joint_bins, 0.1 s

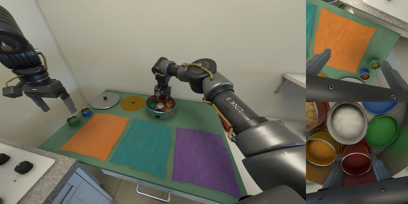R joints 103 8 -122 45 -72 19 154, 725 -244 880, 19 -9 -98, 43 90 0, 55. L joints 138 26 -128 95 -74 41 130, 531 272 1060, 0 0 -100, 33 94 0, 110. Torso joints 625. Base. Head -14 37. Camera 135 -21 1335, 77 -20 -61, -25 -97 0

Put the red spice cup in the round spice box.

127 128 128 127 128 128 128 122 128 128 128 128 128 128 128 255 128 128 128 128 128 128
